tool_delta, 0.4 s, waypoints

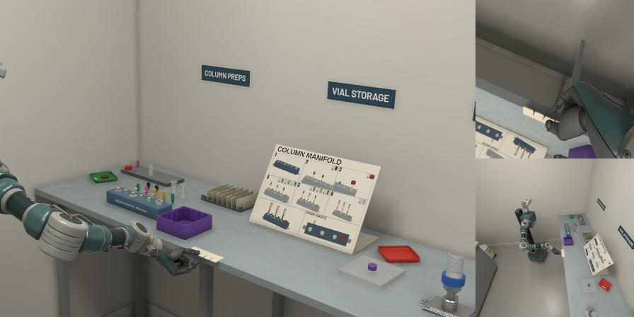R -108 792 1701, 86 0 51, 0 100 1, 7, tips 15 31 124, 16 62 125, 6 44 74, -10 40 66, -22 39 59. Base. Camera 1633, 1 27 96, 100 -3 0

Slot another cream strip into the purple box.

R495499516500500499501t500500500i499501500m500500500r500500499l500500499 B500500500
